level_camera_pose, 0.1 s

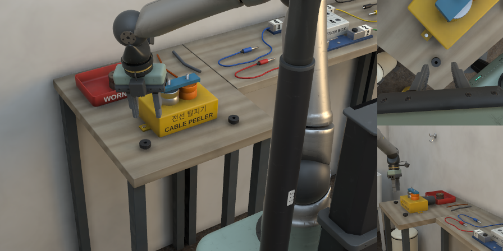R -88 816 1202, 11 99 7, 98 -10 -14, 43. Camera 911, 1 58 82, 100 -1 0
R478704551511599507598490486043

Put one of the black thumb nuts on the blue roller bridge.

R477710548501600501600499500043
